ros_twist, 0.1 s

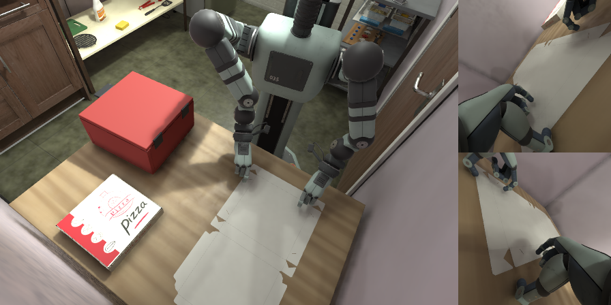R 441 -25 10, 17 6 -98, 92 35 18, 37, tips 14 6 97, 12 74 97, 5 36 62, -8 34 56. L 454 191 9, 16 -4 -99, -95 28 -16, 38, tips 12 -5 96, 13 -74 97, 5 -37 62, -8 -34 55. Base. Camera 939 41 800, -57 -14 -81, -35 93 8

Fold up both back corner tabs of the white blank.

right_twist: {linear: {x: -0.017, y: -0.062, z: 0.005}, angular: {x: 0.01, y: 0.02, z: 0.21}}
right_gripper: {position: 0.041}
right_thumb: {thumb_x: 0.000, thumb_y: 0.000, thumb_z: 0.000}
right_index: {index_x: 0.000, index_y: 0.000, index_z: 0.000}
right_middle: {middle_x: 0.000, middle_y: 0.000, middle_z: 0.000}
right_ring: {ring_x: 0.000, ring_y: 0.000, ring_z: 0.000}
left_twist: {linear: {x: -0.064, y: -0.063, z: 0.005}, angular: {x: 0.02, y: 0.01, z: 0.19}}
left_gripper: {position: 0.039}
left_thumb: {thumb_x: 0.000, thumb_y: 0.000, thumb_z: 0.000}
left_index: {index_x: 0.000, index_y: 0.000, index_z: 0.000}
left_middle: {middle_x: 0.000, middle_y: 0.000, middle_z: 0.000}
left_ring: {ring_x: 0.000, ring_y: 0.000, ring_z: 0.000}
cmd_vel: {linear: {x: 0.000, y: 0.000}, angular: {z: 0.00}}
